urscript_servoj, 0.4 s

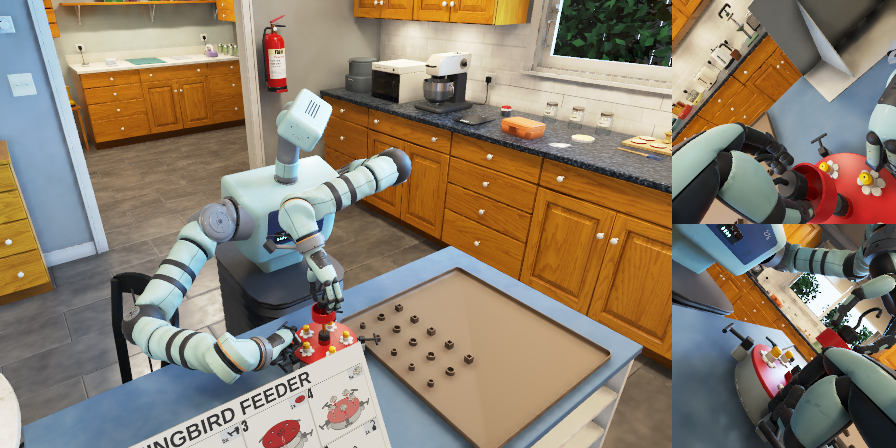R joints 48 61 -20 90 -86 106 74, 480 -224 41, -11 41 -91, -22 88 42, 0, tips 18 37 68, 14 40 105, 5 37 63. L joints 133 18 -86 86 115 -105 137, 482 -139 151, 0 0 -100, -99 -14 0, 38, tips 13 -14 104, 20 -65 105, 6 -64 105. Torso joints 155. Base. Camera 1172 -576 752, -74 50 -45, 57 82 -1
servoj([0.8433, 1.0659, -0.3513, 1.5793, -1.5002, 1.8517, 1.2842]) # right
rq_move(255) # right
set_thumb([0.018, 0.037, 0.068]) # right
set_index([0.014, 0.040, 0.105]) # right
set_middle([0.005, 0.037, 0.063]) # right
servoj([2.3265, 0.3191, -1.5046, 1.5015, 2.0149, -1.8304, 2.3965]) # left
rq_move(135) # left
set_thumb([0.013, -0.014, 0.104]) # left
set_index([0.020, -0.065, 0.105]) # left
set_middle([0.006, -0.064, 0.105]) # left
set_torso([0.155])
set_base([0.000, 0.000, 0.0000])

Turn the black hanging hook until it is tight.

set_thumb([0.018, 0.037, 0.067]) # right
set_index([0.014, 0.041, 0.105]) # right
servoj([2.3265, 0.3184, -1.5050, 1.5039, 2.0145, -1.8297, 2.3981]) # left
rq_move(177) # left
set_thumb([0.013, -0.021, 0.104]) # left
set_index([0.020, -0.058, 0.105]) # left
set_middle([0.006, -0.056, 0.105]) # left
set_base([0.000, 0.000, 0.0004])
